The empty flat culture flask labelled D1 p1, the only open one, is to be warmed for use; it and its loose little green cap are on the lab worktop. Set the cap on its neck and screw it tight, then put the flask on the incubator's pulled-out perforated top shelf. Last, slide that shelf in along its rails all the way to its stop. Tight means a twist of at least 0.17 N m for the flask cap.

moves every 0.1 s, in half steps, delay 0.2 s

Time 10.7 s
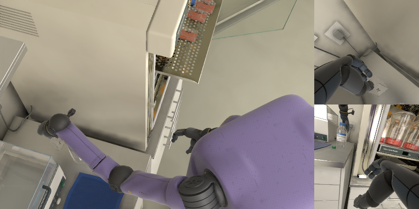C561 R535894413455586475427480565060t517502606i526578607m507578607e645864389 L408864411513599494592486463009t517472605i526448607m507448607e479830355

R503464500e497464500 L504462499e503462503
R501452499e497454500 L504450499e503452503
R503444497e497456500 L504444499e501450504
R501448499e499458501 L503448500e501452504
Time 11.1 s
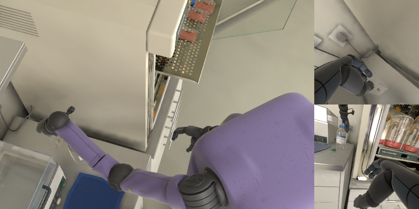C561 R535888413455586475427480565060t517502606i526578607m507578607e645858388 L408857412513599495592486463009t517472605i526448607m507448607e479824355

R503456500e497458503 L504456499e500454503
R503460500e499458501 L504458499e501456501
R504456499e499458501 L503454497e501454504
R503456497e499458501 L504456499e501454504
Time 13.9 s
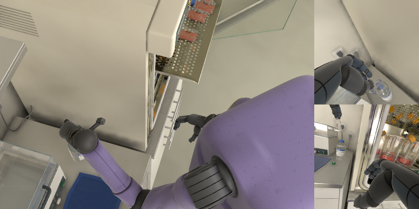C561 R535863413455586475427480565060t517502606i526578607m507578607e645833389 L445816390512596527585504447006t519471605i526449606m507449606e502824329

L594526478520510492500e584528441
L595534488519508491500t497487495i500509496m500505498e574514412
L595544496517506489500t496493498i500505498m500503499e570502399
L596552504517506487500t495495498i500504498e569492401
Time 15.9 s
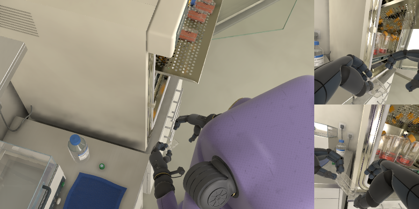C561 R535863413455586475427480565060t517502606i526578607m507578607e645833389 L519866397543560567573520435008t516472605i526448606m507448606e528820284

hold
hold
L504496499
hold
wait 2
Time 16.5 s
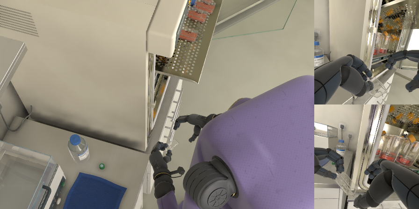C561 R535863413455586475427480565060t517502606i526578607m507578607e645833389 L519866397543560567573520435008t516472605i526448606m507448606e529820284

R495504494499502501500t500502500i500498500m500499500
R489510491t500506500i500495500m500497500
R492506491499502501500t500502500i500498500m500499500e498500518
Rt500499500i500501500e510498548
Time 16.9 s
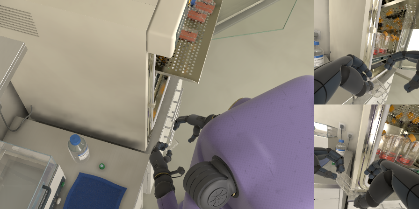C561 R534864412454585475427480566057t517504606i526577607m507577607e644833388 L519866397543560567573520435008t516472605i526448606m507448606e529820284

R501496501i500501500e515496563
Ri500501500e510492564
Re509488565
Re505486564
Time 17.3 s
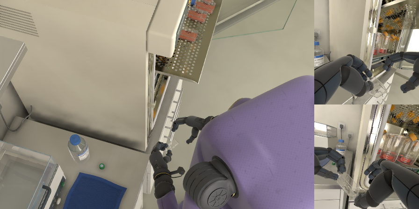C561 R533864412454585475428480566057t517504606i526577607m507577607e646832399 L519866397543560567573520435008t516472605i526448606m507448606e529820284

R501498499e502482564
Re498480562
Re495476559
R496504493497500500500t500501500i500498500m500499500e488482543 Lt500493498
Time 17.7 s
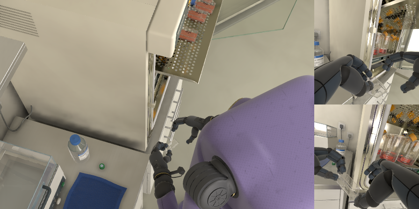C561 R533864412454585475428480566058t517503606i526577607m507577607e646828413 L519866397543560567573520435008t516472605i526448606m507448606e529820284

R484514485494504503500t500507500i500494500m500497500e477494510
R474522478496504504500t500502500i500498500m500499500
R473524476496504504500t500511500i500492499m500496500
R475524479497504503500t500500499i500499500m500499500
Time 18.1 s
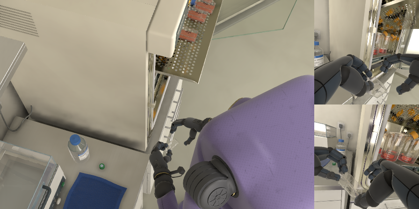C561 R530868410452584474430481568051t517507606i526574607m507574607e642826416 L519866397543561567573520435008t517472605i526448606m507448606e529820284

R479520484t500508499i500493499m500496499
R483518488499502501500t500501500i500496500m500496500
R486518488t500507500i500494500m500497500
R488516490t500501500i500497500m500497500
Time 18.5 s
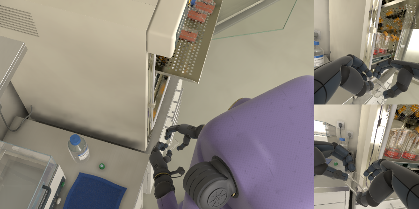C561 R525873406450583474431481570041t517513605i526570606m507570606e637828410 L519866397543560567573520435008t517472605i526448606m507448606e529820284

R489510491t500507499i500495499m500498500
R495506494t500499500i500500501m500500501
Ri500500501m500500501
hold
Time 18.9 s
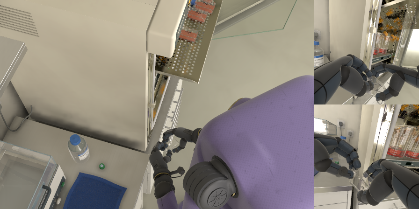C561 R522876405450583474431481570034t517517605i526566606m507566606e634828407 L519866397543560567573520435008t517472605i526448606m507448606e529820284

R504498499t500504501i500494500m500494500
Rt500505500
Ri500494499m500494499
Rt500505500i500494500m500494500
Rt500504500i500494500m500494500
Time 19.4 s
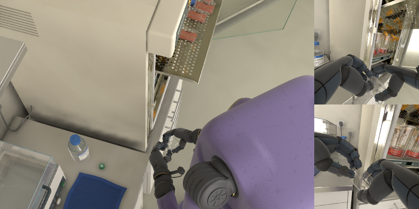C561 R522876405450583474431481570028t517518606i526562607m507562607e634828407 L519866397543560567573520435008t517472605i526448606m507448606e529820284

Rt500501500i500495500m500495500
Ri500499500m500499500
Rt501511497i500494497m500497498
Rt502521494i500488495m500494497
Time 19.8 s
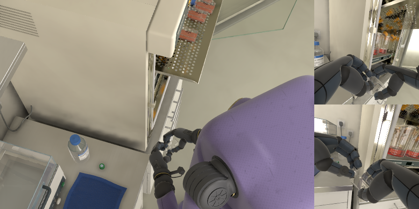C561 R522876405450583474431481570023t517519606i526557607m507557607e634828407 L519866397543560567573520435008t517472605i526448606m507448606e529820284

Rt502526491i500483493m500491497
Ri500484493m500491497
hold
Ri500484493
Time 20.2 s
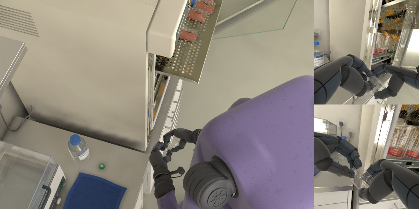C561 R522876405450583474431481570019t517522605i526557606m507557606e634828407 L519866397543560567573520435008t517472605i526448606m507448606e529820284

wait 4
R504494499
hold
hold
hold
Lt499497499i500502499m500502499
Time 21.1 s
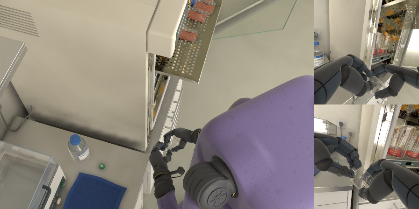C561 R522875405450583474431481570019t517522605i526557606m507557606e634828407 L519866397543560567573520435008t517472605i526448606m507448606e529820284

Lt499500500i500499500m500499500
Lt500502500i500498500m500498500
Lt500504500i500496500m500496500
Lt500508500i500492500m500491500
Lt500508500m500491500
Lt500505500i500495500m500494500
Li500498500m500498500
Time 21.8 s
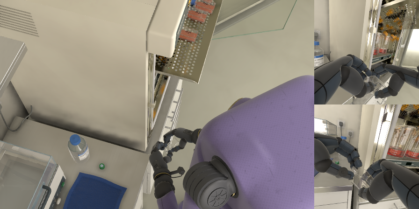C561 R522875404450583474431481570019t517522605i526557606m507557606e634828407 L519866397543561567573520435021t517478605i526442606m507442606e529820284

hold
hold
L499490493t500502500i500498500m500498500
L492478483
L478468477496498498500t500504500i500496500m500496500
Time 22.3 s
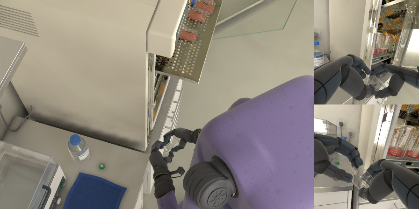C561 R522875405450583474431481570019t517522605i526557606m507557606e634828407 L519866397543560567573520435027t517481605i526438606m507438606e529820283

L457462472487494495500
L439464472475488491500e545504499
L420470476459480486500e537520523
L409474481451474483500e508530544
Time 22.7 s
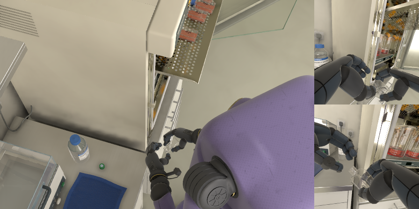C561 R522875404450583474431481570019t517522605i526557606m507557606e634828407 L512860391543564564575514436035t517485605i526434606m507434606e533818280

L403476484448472482500
L407480485452472484500
L414488487455470487500
L421496489454468491500t500501500
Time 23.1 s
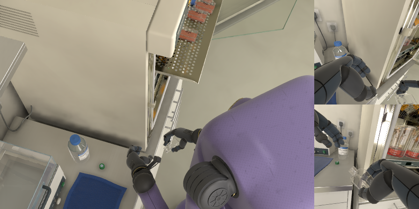C561 R522875405450583474431481570019t517522605i526557606m507557606e634828407 L492855387542578547586484451036t517485605i526434606m507434606e529824291

L431506493458466496500
L436516499462462503500i500499500m500499500
L445528502464460509500
L454538507467460514500t500501500i500498500m500498500
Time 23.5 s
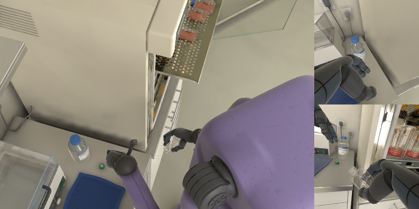C561 R522875404450583474431481570019t517522605i526557606m507557606e634828407 L474856385537588530593467481036t517486605i526434606m507434606e517827305

L461548511468458519500
L466554513469458523500t500502500
L466560513471456527500i500499500m500499500
L471554513474460524500
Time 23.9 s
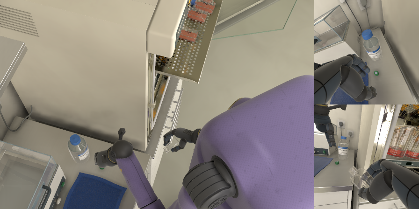C561 R522875405450583474431481570019t517522605i526557606m507557606e634828407 L463865387520597516596478518039t517487605i526432606m507432606e515829320

L478542512479468519500
L486526508487480512500
L496508501494492505500
hold
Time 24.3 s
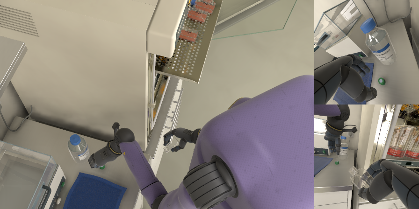C561 R522875405450583474431481570019t517522605i526557606m507557606e634828407 L457876389503600503590496544040t517488605i526432606m507432606e515829331

hold
L501498499
hold
hold
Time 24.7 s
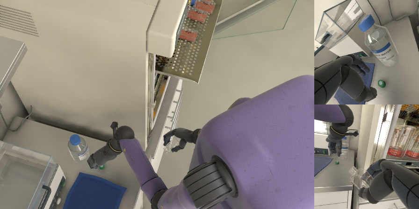C561 R522875404450583474431481570019t517522605i526557606m507557606e634828407 L456877389500600500588500547040t517488605i526432606m507432606e515829334

L500510500
L499524501
L497538503
L496544504t500499500e491496514
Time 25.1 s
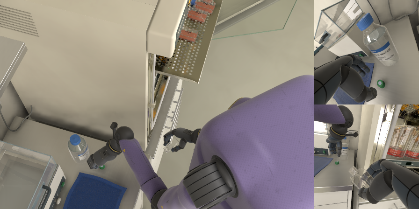C561 R522875405450583474431481570019t517522605i526557606m507557606e634828407 L456880390500600500588500547040t517488605i526432606m507432606e515829334

L496540504t500495500i500503500m500501500
L497532500t500497500m500503500
L500524500t500494500i500504500m500502500
L503518500t500499500i500502500m500502500
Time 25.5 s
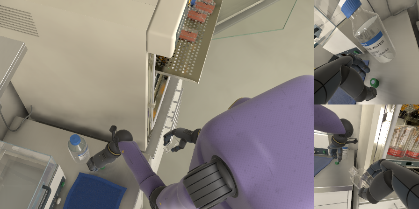C561 R522875405450583474431481570019t517522605i526557606m507557606e634828407 L454889390500600500588500547038t517486605i526432606m507432606e514828337

L504514499t500496500i500503500
L503510497t500502500i500501500
L501504499
Lt500502500
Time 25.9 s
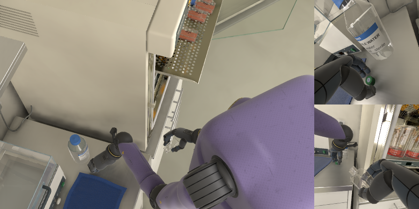C561 R522875405450583474431481570019t517522605i526557606m507557606e634828407 L454893390500600500588500547031t517482605i526435606m507435606e514828338

hold
Lt500496500i500504500m500504500
hold
Lt500496500i500504500m500504500
Lt500496500i500504500m500504500
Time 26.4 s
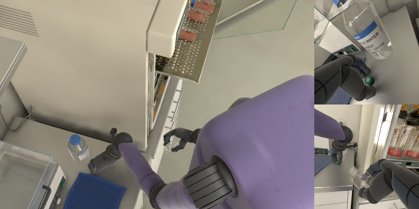C561 R522875405450583474431481570019t517522605i526557606m507557606e634828407 L454894390500600500588500547028t517482605i526438606m507438606e514828339

Li500504500m500504500
Lt500496500i500504500m500504500
Lt500496500i500504500m500504500
Lt500496500i500504500m500504500
Lt500501500i500499500m500504500
Lm500502500
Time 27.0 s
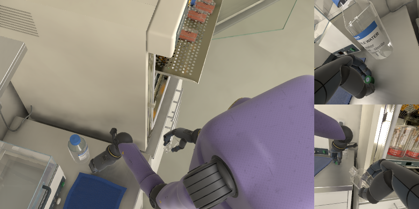C561 R522875405450583474431481570019t517522605i526557606m507557606e634828407 L454894390500600500588500547018t517477606i526444606m507444606e514828339

Lt501491498i500505498m500503499
Lt502480495i500511496m500506498
Lt503474491i500516493m500509497
hold
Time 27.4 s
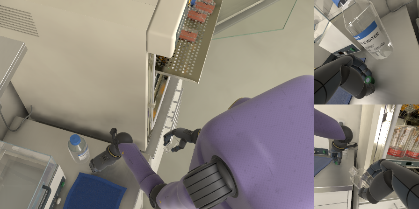C561 R522875405450583474431481570019t517522605i526557606m507557606e634828407 L454894390500600500588500547016t517477605i526445606m507445606e514828339

Lt502477491i500517492m500510496
hold
hold
L503482500
L504466499501500501500
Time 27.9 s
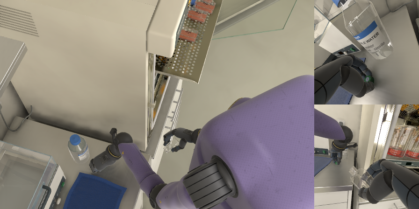C561 R522875405450583474431481570019t517522605i526557606m507557606e634828407 L454894390500600500588500547013t517474605i526445606m507445606e514828339

L516454496504500502500
L533454494510502502500
L561462492520504504500e528514436
L587474491530506505500e536512415
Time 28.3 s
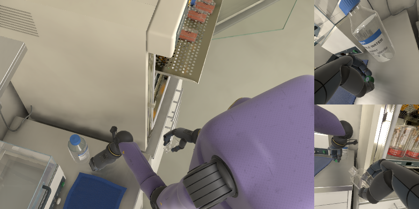C561 R522875405450583474431481570019t517522605i526557606m507557606e634828407 L456887390500600503588499547013t517474605i526445606m507445606e517830334

L601482488532506505500e553508413
L599482490534506504500e548502417
L598480491533506500500e534494422
L592474494531504496500e535492432
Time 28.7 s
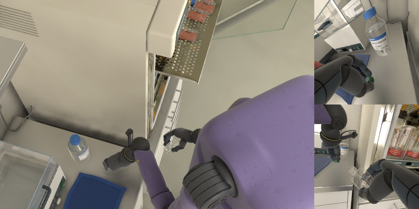C561 R522875404450583474431481570019t517522605i526557606m507557606e634828407 L474882389497597523590493542013t517474605i526445606m507445606e526831315

L585466495527504488500e539490445
L577460494525504480500e536490453
L570452496522504471500e525490463
L564444498520504465500e515492472
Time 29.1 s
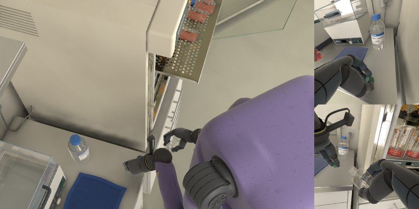C561 R522875405450583474431481570019t517522605i526557606m507557606e634828407 L493875388503590544591479536013t517474605i526445606m507445606e534829302

L558438501517504460500
L554440499516506458500
L547454503513506464500e490498493
L539472507508504473500e486500499
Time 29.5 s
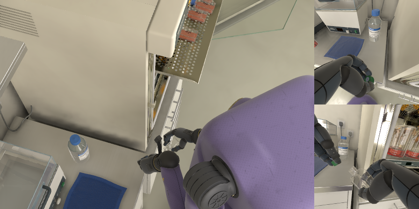C561 R522875405450583474431481570019t517522605i526557606m507557606e634828407 L505865388524580555584454530013t517474605i526445606m507445606e536828299

L528492512503502486500e488500505
L518504513e490500507
L508506506e491500503
L503502500500500500500
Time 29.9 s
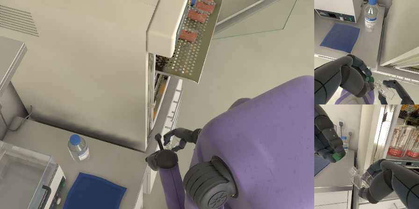C561 R522875405450583474431481570019t517522605i526557606m507557606e634828407 L514858390541570559573436524013t517474605i526445606m507445606e535828298

hold
hold
L507506505t501478491
L512512510500502500500
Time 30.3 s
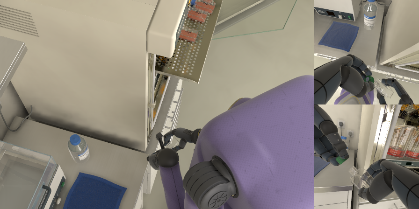C561 R522875404450583474431481570019t517522605i526557606m507557606e634828407 L515860391541570559573436524013t517474605i526445606m507445606e534828298

L514512512
L511508509
L507504505
hold
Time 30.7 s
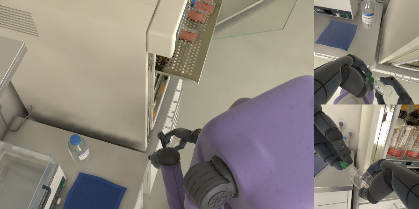C561 R522875405450583474431481570019t517522605i526557606m507557606e634828407 L517862393542570558573436524013t517474605i526445606m507445606e535829300

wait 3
L504498499
L504500499500498503500
L504500502
L506502503e494500503
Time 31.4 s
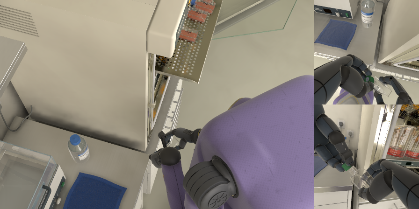C561 R522875405450583474431481570019t517522605i526557606m507557606e634828407 L517863394542570558573436524013t517474605i526445606m507445606e535829300

L507504505e486500502
L505506506e490502504
L507504507e497502506
L508502506e496500504
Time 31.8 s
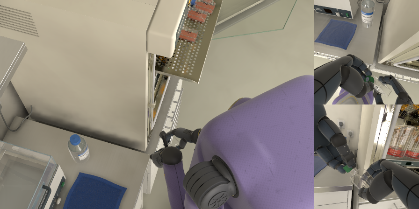C561 R522876405450583474431481570019t517522605i526557606m507557606e634828407 L518864395540570559574437525013t517474605i526446606m507446606e534829301

L506502503e487500501
Le489500500
hold
L504498499
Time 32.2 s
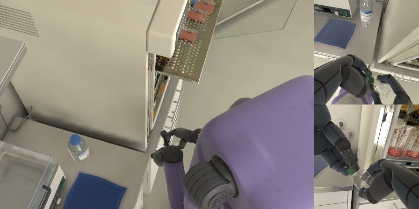C561 R522875405450583474431481570019t517522605i526557606m507557606e634828407 L518865396540570559574437525013t517474605i526446606m507446606e532829301

hold
L504498499503502503500
L503498500512518516500
L501498499523536533500
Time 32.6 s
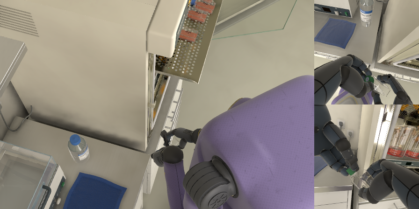C561 R522875405450583474431481570019t517522605i526557606m507557606e634828407 L519865396540570559574437524013t517474605i526446606m507446606e532829301

L501500499535552549500
L501500499544564560500e450458432
L503500497547568563500
Rt501524492i500483493m500490497 L501498499544568563500e452462460
